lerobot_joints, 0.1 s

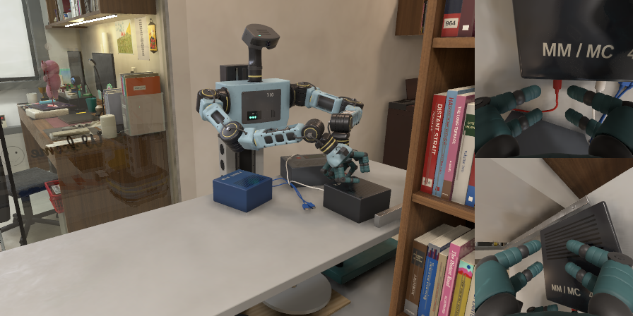R joints 66 2 -51 56 55 -56 141, 685 74 123, 50 55 -67, -2 -76 -65, 33, tips 19 -24 120, 19 25 120, -19 24 119, -19 -24 120. L joints 79 22 -80 75 -103 92 -29, 552 94 56, 3 0 -100, 17 -99 0, 31, tips 19 24 109, 19 -24 109, -19 -23 109, -19 23 109. Torso joints 624. Base. Camera 1574 -766 559, -87 39 -30, 41 91 -2
{"right_j1.pos": 66.1, "right_j2.pos": 2.3, "right_j3.pos": -51.0, "right_j4.pos": 56.2, "right_j5.pos": 55.3, "right_j6.pos": -56.3, "right_j7.pos": 140.9, "right_grip.pos": 29, "right_thumb_x.pos": 18.6, "right_thumb_y.pos": -24.3, "right_thumb_z.pos": 119.7, "right_index_x.pos": 18.6, "right_index_y.pos": 24.5, "right_index_z.pos": 119.9, "right_middle_x.pos": -18.6, "right_middle_y.pos": 24.4, "right_middle_z.pos": 118.7, "right_ring_x.pos": -18.6, "right_ring_y.pos": -24.3, "right_ring_z.pos": 120.0, "left_j1.pos": 79.2, "left_j2.pos": 22.1, "left_j3.pos": -79.8, "left_j4.pos": 74.9, "left_j5.pos": -103.0, "left_j6.pos": 92.2, "left_j7.pos": -28.9, "left_grip.pos": 28, "left_thumb_x.pos": 18.6, "left_thumb_y.pos": 23.7, "left_thumb_z.pos": 109.2, "left_index_x.pos": 18.6, "left_index_y.pos": -23.5, "left_index_z.pos": 109.3, "left_middle_x.pos": -18.6, "left_middle_y.pos": -23.4, "left_middle_z.pos": 108.9, "left_ring_x.pos": -18.6, "left_ring_y.pos": 23.4, "left_ring_z.pos": 109.0, "t1.pos": 624.1, "forward.pos": 0.0, "left.pos": 0.0, "turn_left.pos": 0.0}

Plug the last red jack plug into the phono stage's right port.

{"right_j1.pos": 66.7, "right_j2.pos": 7.9, "right_j3.pos": -54.1, "right_j4.pos": 68.8, "right_j5.pos": 53.6, "right_j6.pos": -63.6, "right_j7.pos": 141.6, "right_grip.pos": 32, "right_thumb_x.pos": 18.6, "right_thumb_y.pos": -24.9, "right_thumb_z.pos": 110.7, "right_index_x.pos": 18.6, "right_index_y.pos": 24.6, "right_index_z.pos": 110.2, "right_middle_x.pos": -18.6, "right_middle_y.pos": 24.4, "right_middle_z.pos": 110.0, "right_ring_x.pos": -18.6, "right_ring_y.pos": -25.0, "right_ring_z.pos": 110.4, "left_j1.pos": 81.0, "left_j2.pos": 31.2, "left_j3.pos": -78.6, "left_j4.pos": 88.2, "left_j5.pos": -103.5, "left_j6.pos": 92.7, "left_j7.pos": -31.5, "left_grip.pos": 28, "left_thumb_x.pos": 18.6, "left_thumb_y.pos": 23.5, "left_thumb_z.pos": 109.2, "left_index_x.pos": 18.6, "left_index_y.pos": -23.5, "left_index_z.pos": 109.4, "left_middle_x.pos": -18.6, "left_middle_y.pos": -23.2, "left_middle_z.pos": 108.8, "left_ring_x.pos": -18.6, "left_ring_y.pos": 23.3, "left_ring_z.pos": 109.1, "t1.pos": 624.1, "forward.pos": 0.0, "left.pos": -0.1, "turn_left.pos": 0.0}
